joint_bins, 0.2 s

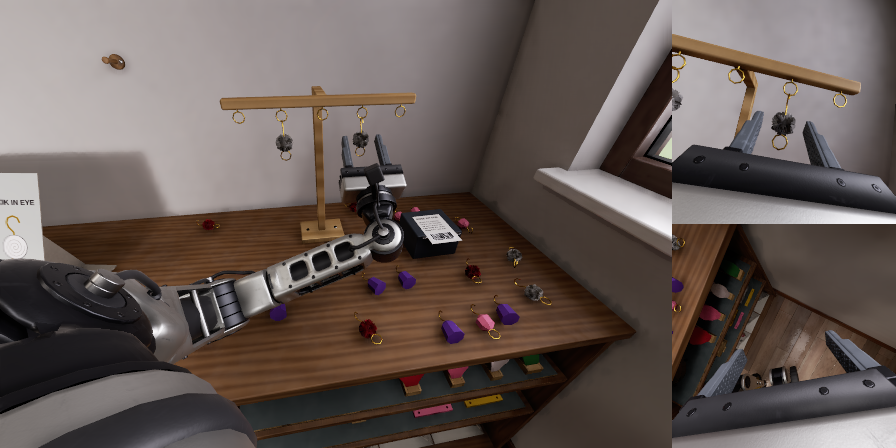R joints 74 69 -69 136 73 -90 -115, 376 -240 931, 34 0 -94, -1 -100 0, 110. L joints 28 33 -31 105 -74 -77 -105, 531 363 1077, 56 67 50, 77 -64 0, 56. Torso joints 357. Base. Head 41 35. Camera 106 58 1247, 61 54 -57, 66 -75 0

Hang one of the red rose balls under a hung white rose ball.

128 128 128 128 128 128 128 255 115 129 123 140 126 114 128 130 128 128 128 128 128 128
